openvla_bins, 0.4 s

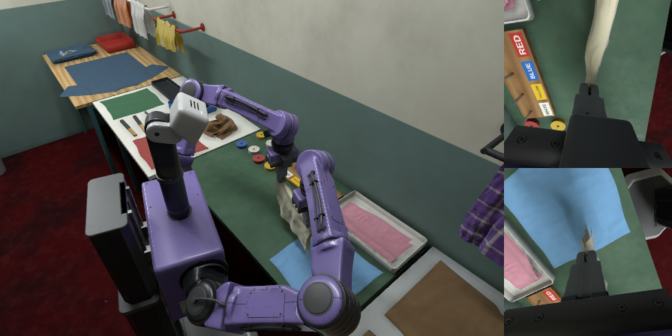R 165 155 922, 3 77 63, -95 22 -22, 2. L 100 33 1077, 3 77 63, -95 22 -23, 2. Base. Camera 887, -3 -78 -63

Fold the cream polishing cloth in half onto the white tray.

188 125 117 134 127 103 5 174 130 114 134 126 103 3 128 128 128
